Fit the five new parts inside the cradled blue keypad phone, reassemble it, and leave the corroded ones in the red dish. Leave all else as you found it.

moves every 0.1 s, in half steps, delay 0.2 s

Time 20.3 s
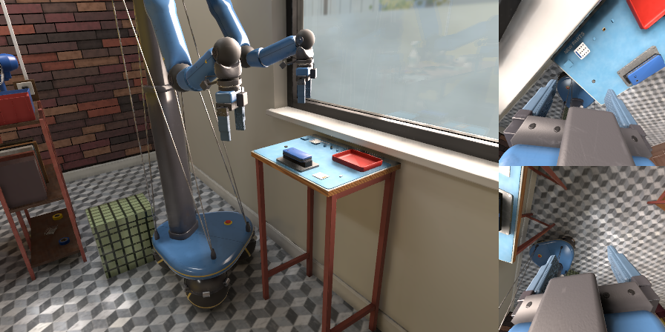C523 R486578486500600500463500407094e441543548 L554579594500600500463500407094e495537645

hold
B500498500
B499492500
B499484500
B499476500
L496498493 B498469500
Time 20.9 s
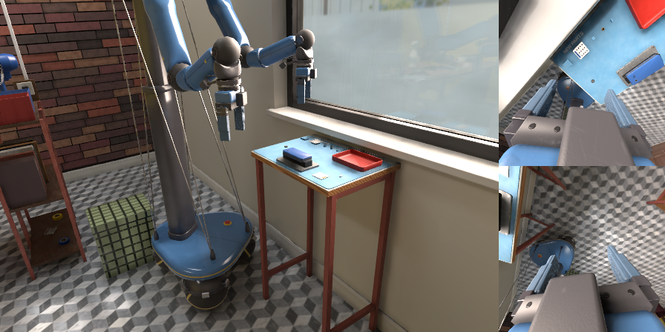C523 R484577483500600499463499407094e439543545 L552579591500600499463499407094e493537642

B497463500
B497458500
B497454500
B497452500
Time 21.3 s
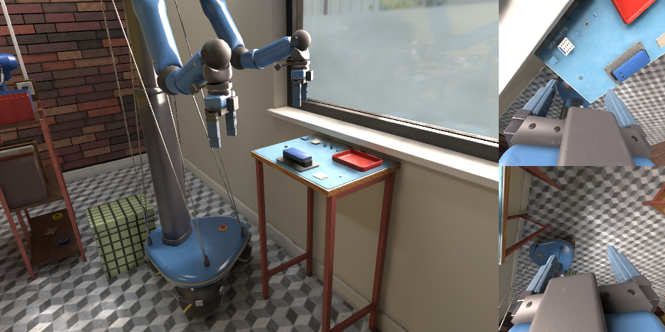C523 R478578469500600500463500407094e432543531 L545579576500600500463500407094e486537628

B496450500
B496449500
B497449500
B497450500
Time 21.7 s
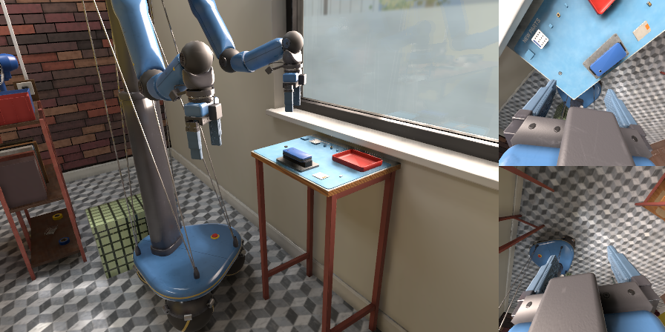C523 R467578446500600500463500407094e422543510 L534579554500600500463500407094e477537608

B497453500
B497457500
B497462500
B498468500
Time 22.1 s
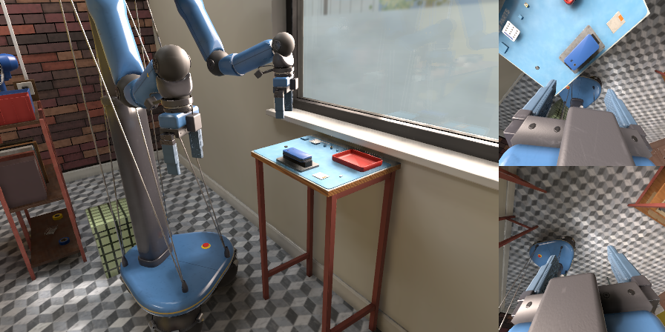C523 R458578429500600500463500407094e413543491 L526579536500600500463500407094e468537588

B498474500
B499481500
B499489500
B500496500
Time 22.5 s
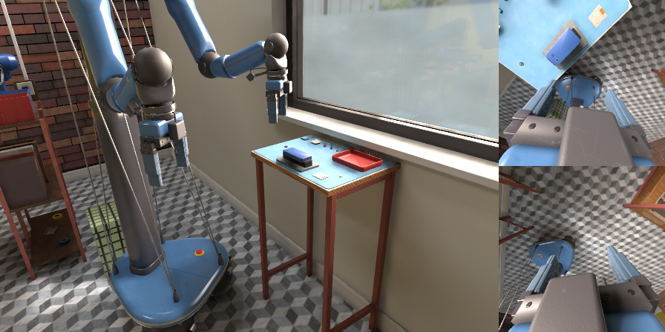C523 R453578418500600500463500407094e408543480 L521579525500600500463500407094e462537577

B503497500
B508494500
B513490500
B517486500
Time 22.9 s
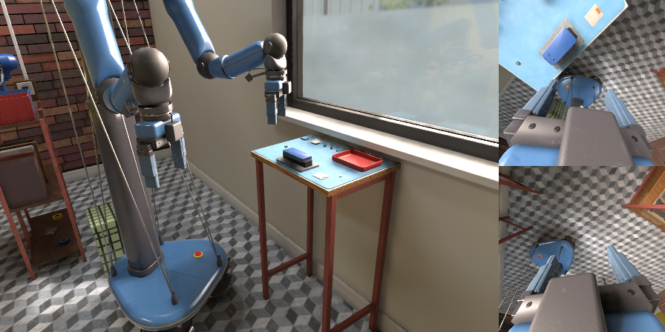C523 R454577416500600499463500407094e409543477 L522579524500600499463500407094e463537575

B521481500
B525478500
B529476500
B531476500
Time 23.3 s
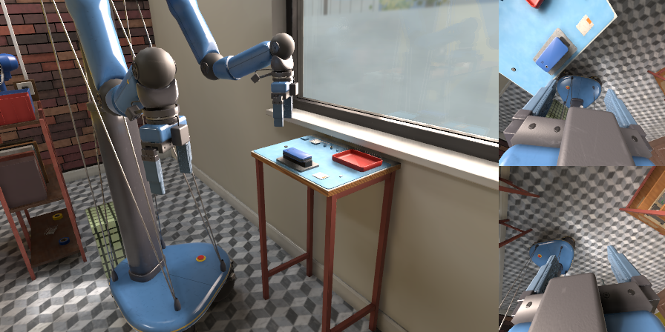C523 R459578405500600500463500407094e414543467 L527579513500600500463500407094e468537564

R501498502 B532475500
B532473500
B533473500
B532473500
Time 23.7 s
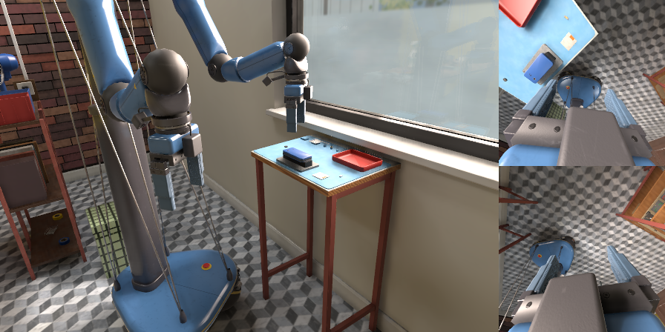C523 R470578387500600500463500407094e423543451 L538579495500600500463500407094e478537548

B531474500
B529476500
B527479500
B522482500
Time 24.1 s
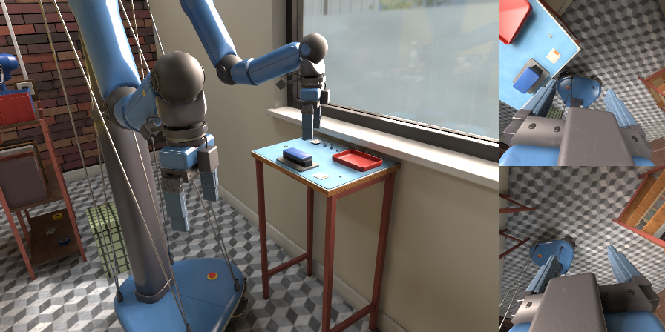C523 R478578371500600500463500407094e432543435 L546579478500600500463500407094e486537532

B518485500
B514488500
B510492500
B505496500
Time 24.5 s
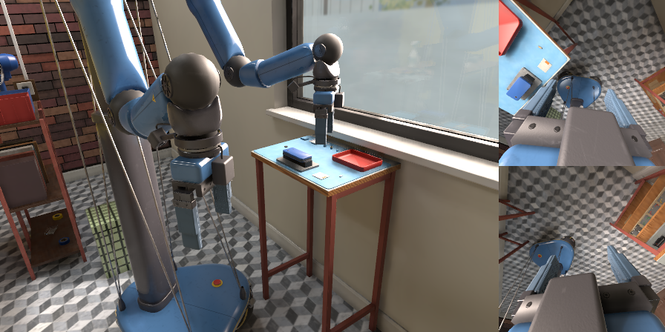C523 R483578363500600500463500407094e438543425 L551579471500600500463500407094e492537522

hold
hold
hold
hold
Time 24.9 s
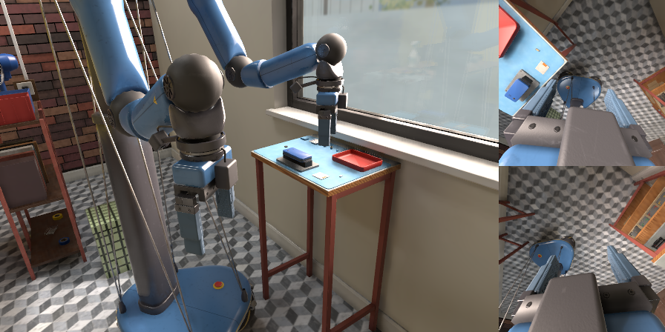C523 R484578362500600500463500407094e438543424 L551579470500600500463500407094e493537521

hold
hold
hold
hold
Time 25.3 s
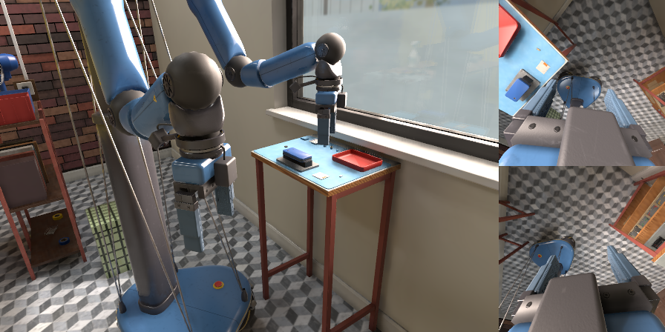C523 R484578362500600500463500407094e438543424 L551579469500600500463500407094e493537521

hold
hold
R500504500 L500504500
R500518500e500518500 L500516500e500518500
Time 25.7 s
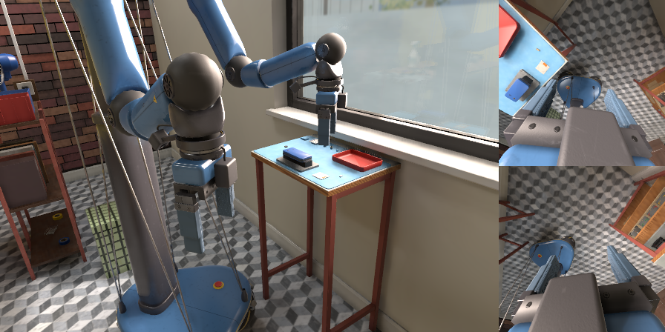C523 R484578362500600500463500407094e438543424 L551579470500600500463500407094e493537521

R500532500e500536500 L500532500e500536500
R500544500e500544500 L500546500e500544500
R501552498e499542502 L500552500e498542501
R500546500e499540502 L500546500e498540501
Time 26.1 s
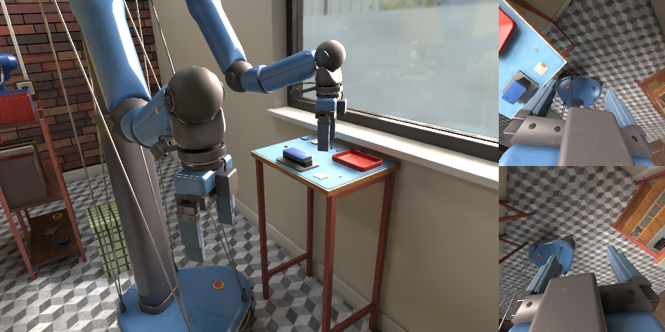C523 R484585362500600500463500407094e438549424 L551586470500600500463500407094e492544521

R499538502e500540500 L500540500e500540500
R499536502e500540500 L500538500e500540500
R500538500e500540500 L498538499e500540500
R500536500e500540500 L500536500e500540500
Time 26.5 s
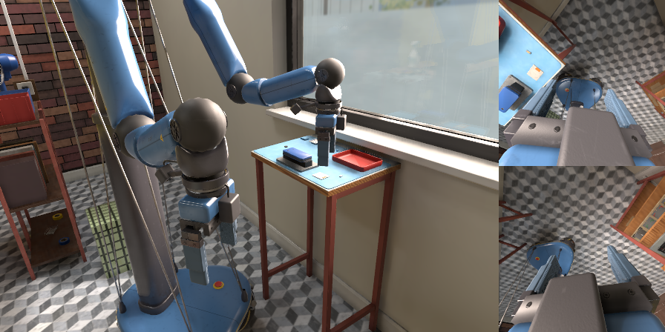C523 R484595362500600500463500407094e438559424 L551596470500600500463500407094e492553521

R500530500e501540498 L500528500e501540498
R500516500e501526496 L500514500e502526499
hold
hold
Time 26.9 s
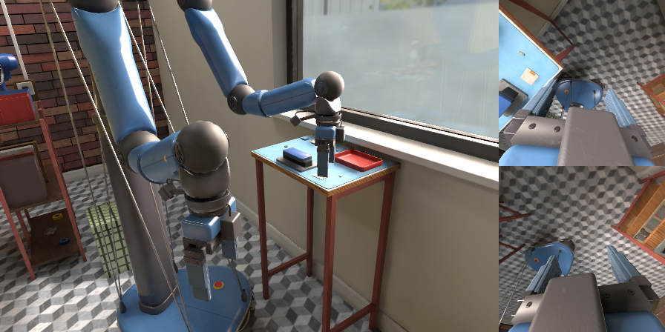C523 R484601362500600500463500407094e438566424 L551602469500600500463500407094e493561521

R498500501
hold
hold
L499500510500502500500
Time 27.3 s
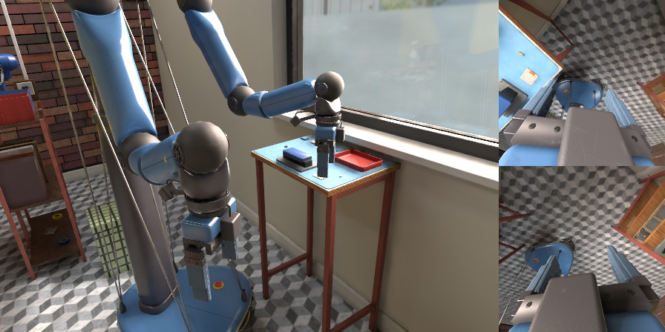C523 R483601362500600500463500407094e438566424 L551602469500600500463500407094e493560521

L495500524500506500469
L490500547500512500500
L487500571500518500500
L484500589500522500500
L484502597500524500500
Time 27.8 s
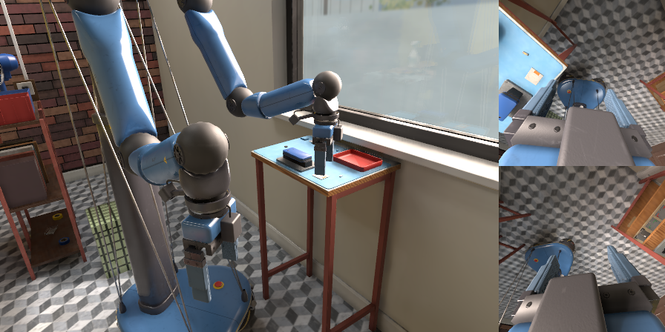C523 R484601362500600500463500407094e438566424 L550602477500600500457500410094e489564527

L483506599502526501500
L484512597502526501500
L482516597502526501500
L481516599500526500500
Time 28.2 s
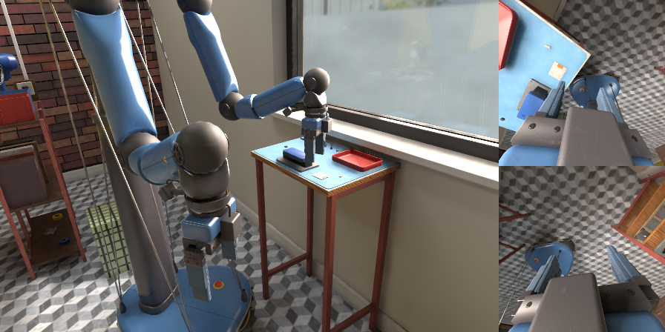C523 R484601362500600500463500407094e438566424 L547603499500600500440500420063e480569539

L483518599500526500500
L483524599502526501500
L485526595502524501500
L485524587502522499500
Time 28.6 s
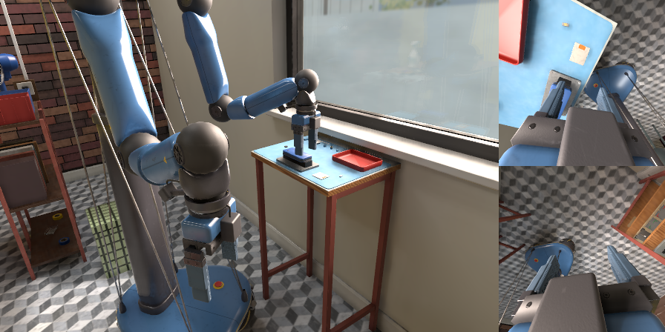C523 R484601362500600500463500407094e438566424 L543607521500600499425499434063e470572547

L489518568502518499500
L493512544500512500500
L498506522500506500500
hold
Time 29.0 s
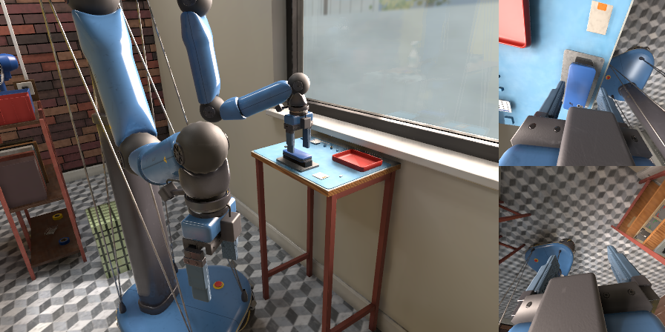C523 R483601362500600500463500407094e438566424 L540612539500600499416500446063e463573550

hold
hold
hold
hold
